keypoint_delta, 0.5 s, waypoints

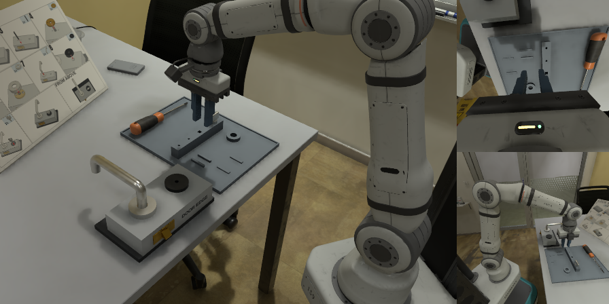R -28 578 845, -1 100 -1, -79 0 62, 24. Base. Camera 691, 3 62 78, 100 -5 0

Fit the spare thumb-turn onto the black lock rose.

R524523595502499501502499501 B500500500
